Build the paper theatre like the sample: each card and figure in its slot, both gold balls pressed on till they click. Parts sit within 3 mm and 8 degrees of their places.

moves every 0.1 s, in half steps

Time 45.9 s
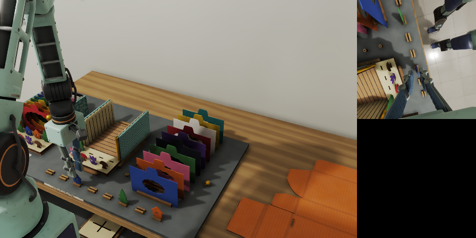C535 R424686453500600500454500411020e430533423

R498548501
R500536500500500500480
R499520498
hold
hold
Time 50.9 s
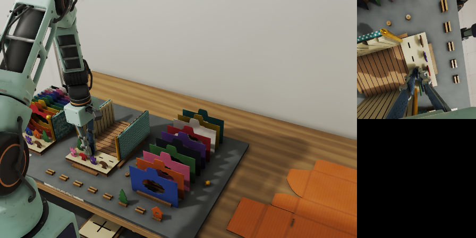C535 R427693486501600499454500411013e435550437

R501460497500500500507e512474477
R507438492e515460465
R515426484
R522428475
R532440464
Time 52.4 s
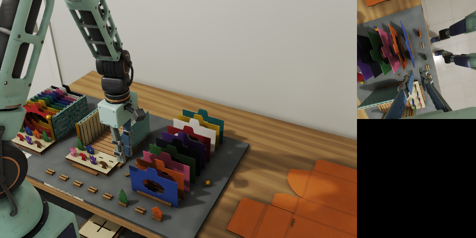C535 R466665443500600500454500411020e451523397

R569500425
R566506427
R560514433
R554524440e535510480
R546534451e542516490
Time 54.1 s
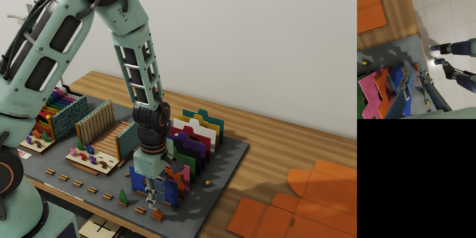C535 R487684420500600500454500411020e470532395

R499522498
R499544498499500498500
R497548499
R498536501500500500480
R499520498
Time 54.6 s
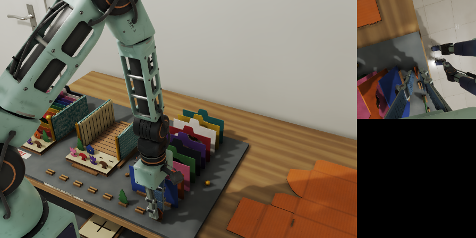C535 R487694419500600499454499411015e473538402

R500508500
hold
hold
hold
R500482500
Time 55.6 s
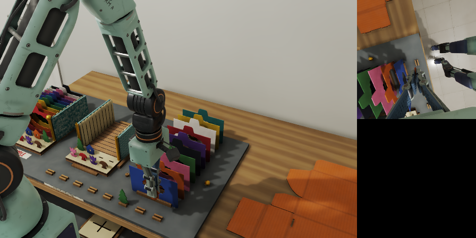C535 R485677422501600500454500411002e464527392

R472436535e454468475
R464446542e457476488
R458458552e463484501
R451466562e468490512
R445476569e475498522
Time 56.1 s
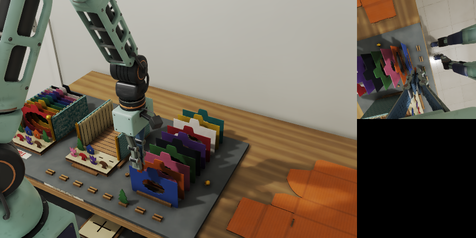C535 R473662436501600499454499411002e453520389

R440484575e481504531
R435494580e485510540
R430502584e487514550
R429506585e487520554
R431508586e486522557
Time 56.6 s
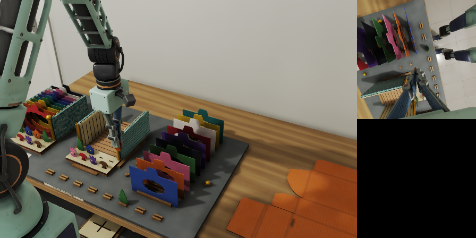C535 R455662458501600499454499411002e448523401

R431508586e484526558
R431510586e484528558
R440518575
R447530563
R460546549
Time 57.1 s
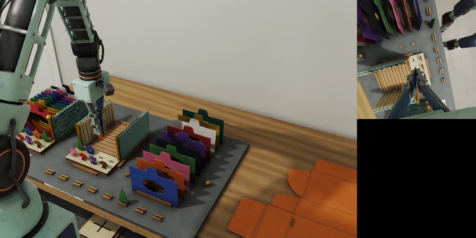C535 R439667478501600499454499411002e444532418

R474562534
R488578517
R496586506
R500570500
R500548500
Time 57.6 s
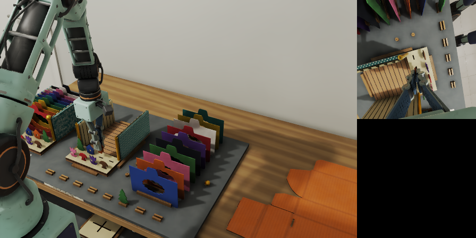C535 R436687481501600499454499411002e442544431

R502524499
hold
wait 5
R499502498
R499506498501500502500
R499510498
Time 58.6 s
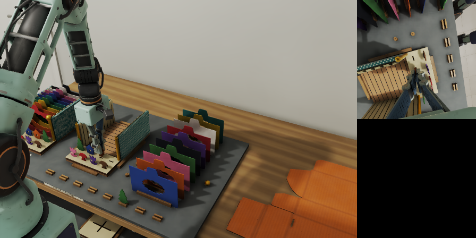C535 R436689481500600500454500411002e442546432

R500512500e507510506
R500516500e505512506
R500516500e501512508
R500510500e500506504
Re501502502
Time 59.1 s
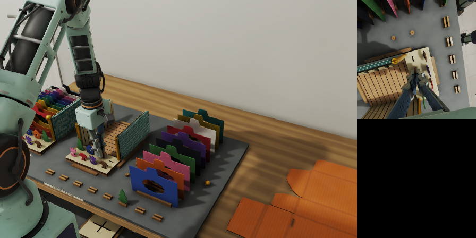C535 R436693481500600500454499411002e443549434

hold
hold
R500500500500500500510
R500500500500500500507
hold
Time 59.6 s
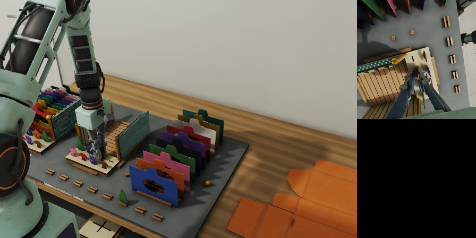C535 R436693481500600500454500411013e443549434

hold
hold
hold
R500484500
R500464500500500500507
R502446495
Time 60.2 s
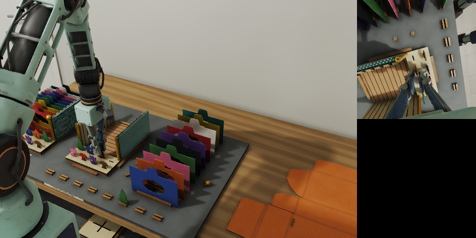C535 R436688481500600500454500411016e443546432

R504436489
R512442477
R520452462
R529466443
R538476428e518462448
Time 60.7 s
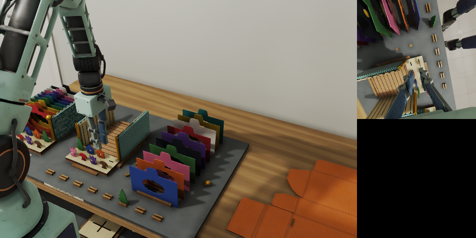C535 R442675471500600500454500411020e444534420

R542486418e520466447
R546494411e518470448
R546500411e518476452
R547502409e517478455
R544504412499500498500e516482458
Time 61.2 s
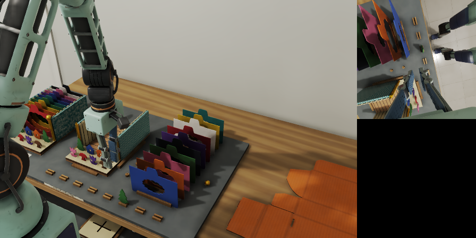C535 R454674446500600500454500411020e449526406

R541506420
R533514437
R524524456
R513532476
R505530491
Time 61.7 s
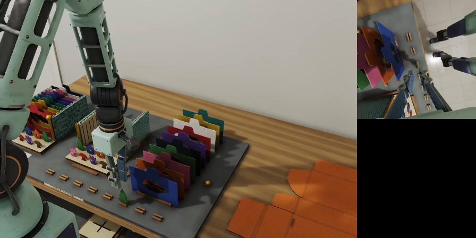C535 R460679434500600500454500411020e454526402

R499518498
R500506500
hold
hold
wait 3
R498518501
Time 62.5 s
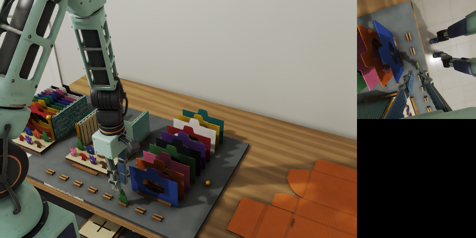C535 R460681434500600500454500411020e454528405

R498538501498502501500
R498550501
R497552499
R497542499
R500526500502500499480
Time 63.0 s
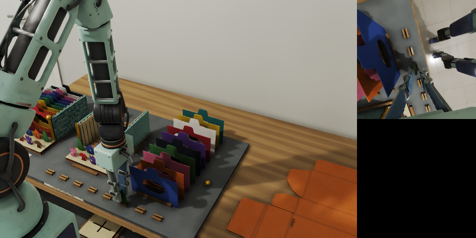C535 R460693434500600499453499412020e455536417

R501512502
R500506500
hold
hold
hold
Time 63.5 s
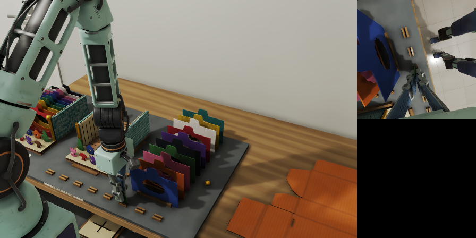C535 R460694434500600500453500412002e455538418

R500484500
R501462502
R498440505
R496428511e493452431
R490424522e490456434
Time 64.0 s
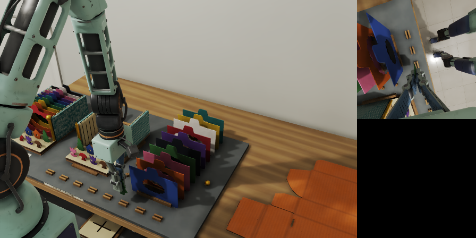C535 R459683435500600500453500412002e453529408

R486430533498500501500e486466449
R482438548
R479448560
R476460572
R471468581
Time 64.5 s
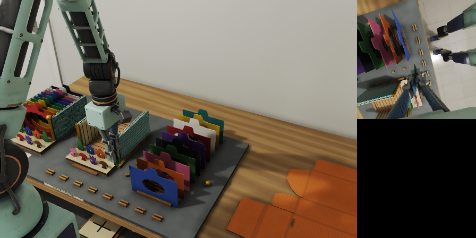C535 R455667449500600499453499412002e448523401

R469474586
R467478592
R467486592502498499500
R469496582
R478512558
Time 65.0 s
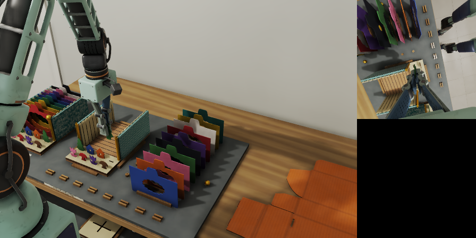C535 R446662472501600499454499411002e446529412

R488530536e511528534
R497556517e516534536
R501576506e513540543
R501588502e506544548
R500588500
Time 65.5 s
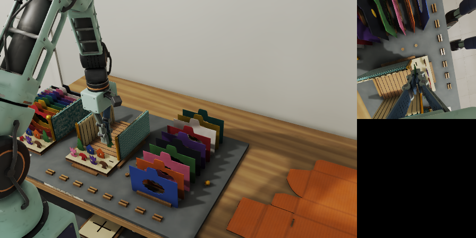C535 R444678477501600499454499411002e448539423

R500568500
R500542500
R499518498
hold
hold
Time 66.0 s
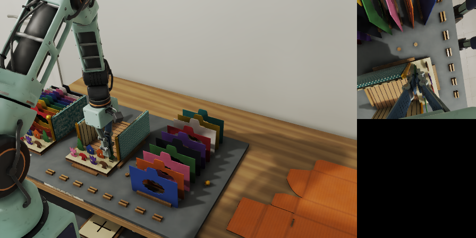C535 R444689477501600500454500411002e448545429

hold
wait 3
R500506500501500502500
R502510499
R502512499
R500512500
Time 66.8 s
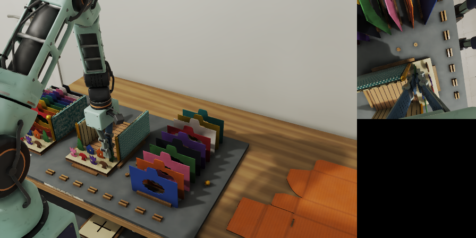C535 R444690477500600500454500411002e449546430

R500514500
R500516500
R500512500
hold
hold
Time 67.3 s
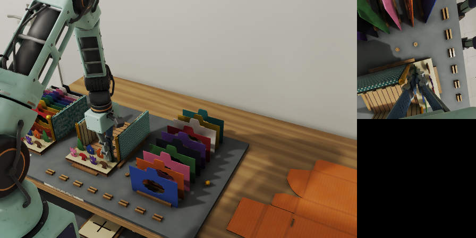C535 R444693477500600500454500411002e449548431

R500502500501500502510
R500502500501500502507
hold
hold
hold
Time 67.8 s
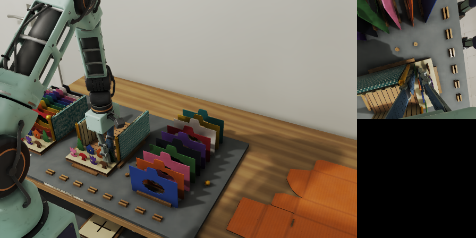C535 R444693477499600500454500411013e449548431

hold
R500480500
R500458500
R500430500
R500412500
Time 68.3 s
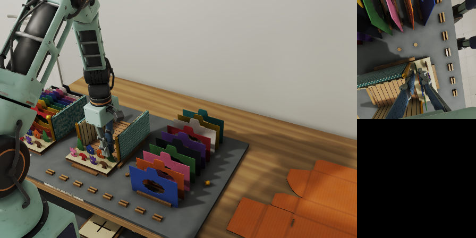C535 R444685477499600501454500411013e449542427

R500404500e498450446
R500404500498500501513e498454446
R509424500e499466459
R524444505e507480471
R552464509e520496482
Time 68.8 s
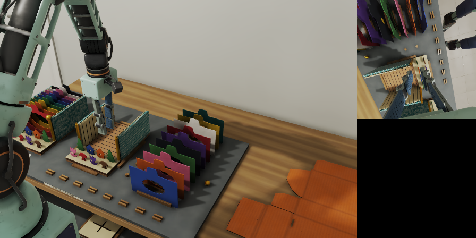C535 R447662477499600500454500411026e448531414

R579476515e533506490
R597488516e540516497
R604494517499500498500e545522502
R604498517
R605498519
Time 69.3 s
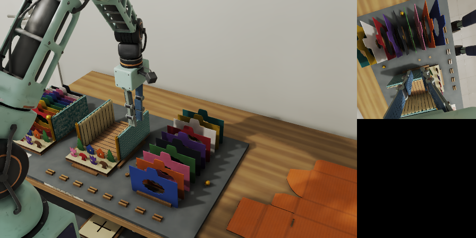C535 R469659481499600500454499411026e459535413

R604498517
R604498517
R607500518
R602504518
R586512516501500497500e540546511
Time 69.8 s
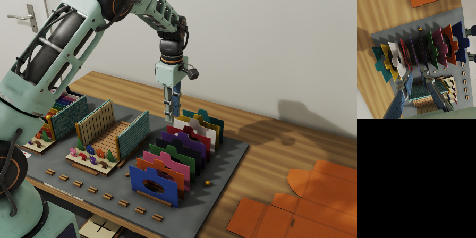C535 R500659486499600499454499411026e471546416

R567520512
R541528508
R517528503
R504518500
R500506500
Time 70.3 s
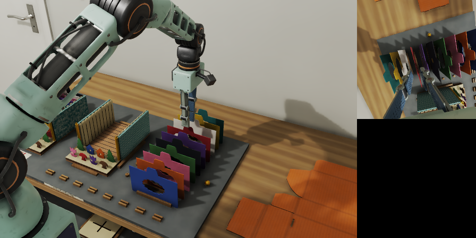C535 R510665488500600500454500411026e476554418

hold
hold
hold
hold
hold
R502514499
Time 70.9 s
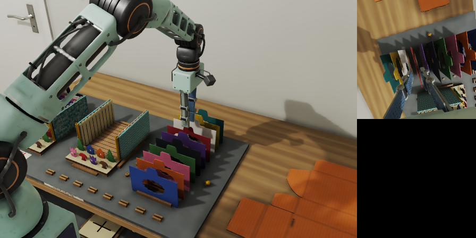C535 R510665488500600500454500411026e476553418

R503528501
R503530501
R501522502500500500474
R500514500
hold
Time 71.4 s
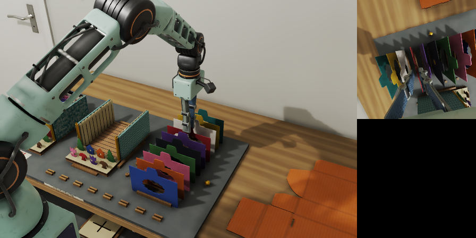C535 R510671488500600499454500411011e477557419

R500502500
hold
hold
R500482500
R498460501
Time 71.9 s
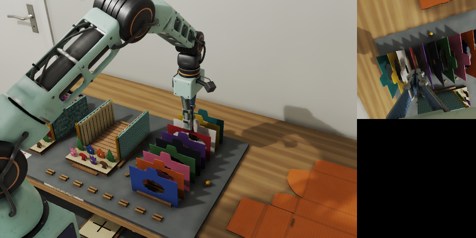C535 R510669488500600500454500411001e477556419

R496434500
R491416500
R484410498e484460479
R476416500
R470426501
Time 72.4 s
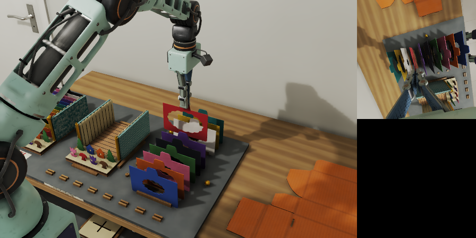C535 R506647488501600500454500411001e472546414

R460432503
R451442502
R442454502
R435466503
R428476502
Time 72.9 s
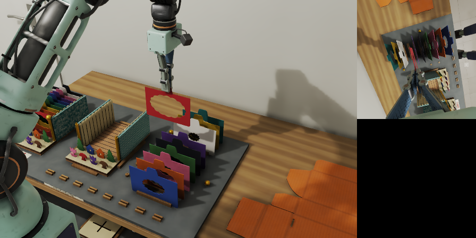C535 R492634489501600500453500411001e463536411

R418484502
R408492504e469478494
R401502505
R399508504
R396510503
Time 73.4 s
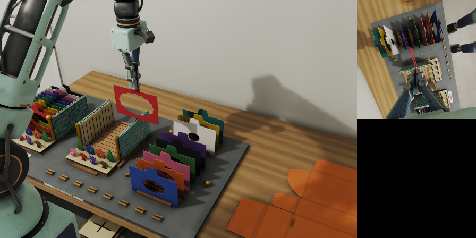C535 R466633490501600500454500411001e453530409

R394510504
R392510505
R397512505
R412516505
R431518503
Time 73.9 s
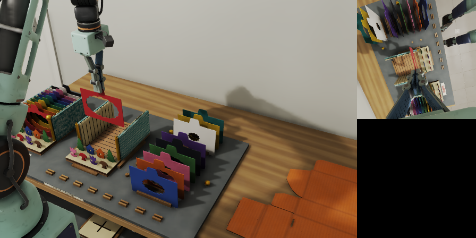C535 R440637491501600499454500411001e443528412

R461524500
R483526501e507510510
R498518501e511508506
R502506499501500502500
hold
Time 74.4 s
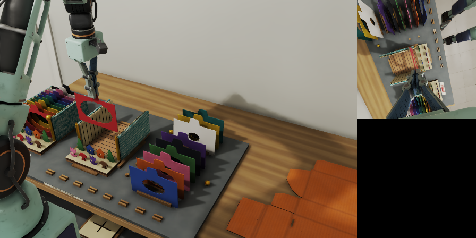C535 R436641491500600500453500411001e443529414

hold
hold
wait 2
R500508504
R501516506
R500516504499500498500
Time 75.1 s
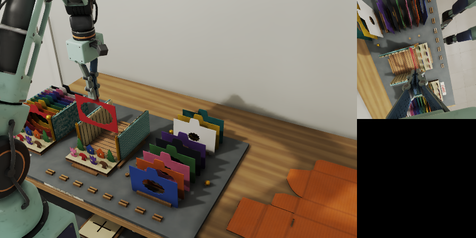C535 R436643492500600500454500411001e443530415

R500510500
R500514500
R502520499
R500514500
hold
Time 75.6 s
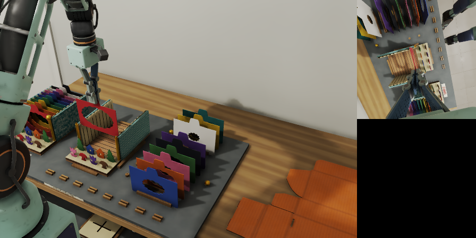C535 R436647492501600499454500411001e443531417

hold
hold
R501528502
R501556502
R500576500
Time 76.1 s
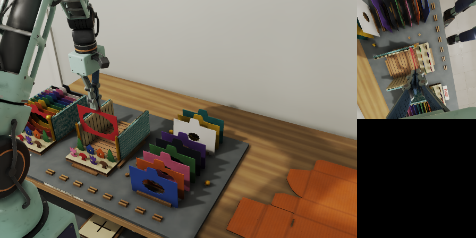C535 R436654492501600499454499411001e443533419

R500576500
R500568500
R500554500
R500538500
R500522500
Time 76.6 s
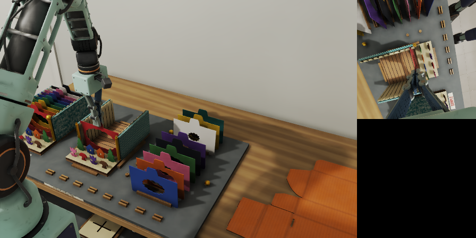C535 R436669492501600499454500411001e444540427

R500508500
R500504500
hold
hold
hold
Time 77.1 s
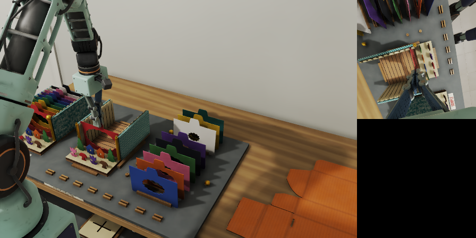C535 R436670492501600500454500411001e444541427

hold
hold
hold
R500504500500500500510
R500504500500500500506
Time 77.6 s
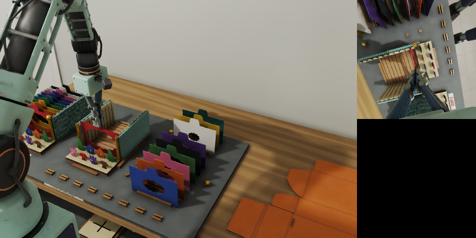C535 R436670492501600500454500411005e444541427

hold
hold
hold
hold
hold
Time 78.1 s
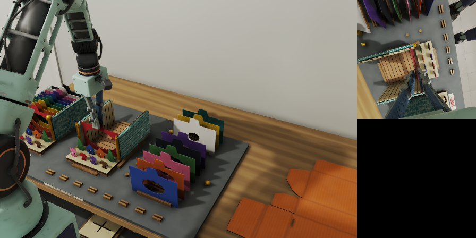C535 R436670492501600500454500411012e444541427

hold
hold
hold
hold
R505486496500500500514e511494491
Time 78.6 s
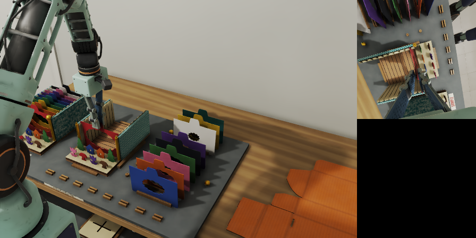C535 R436670492501600500454500411012e444541427

R512472488e512484479
R530468473
R544470461
R560474449
R570482440
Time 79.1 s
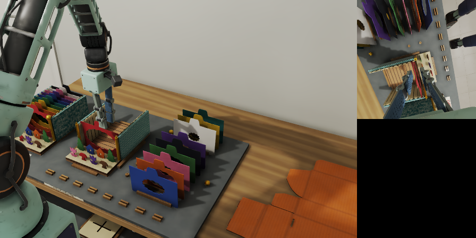C535 R447662482501600500454500411026e448534418

R576490435
R576494435
R576496435e531484453
R575498433
R576498435
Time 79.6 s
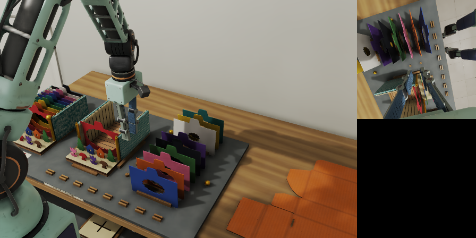C535 R466661466500600500454500411026e455528404

R576500435
R574500436
R572500437498500501500
R561504446
R545512460e524504480
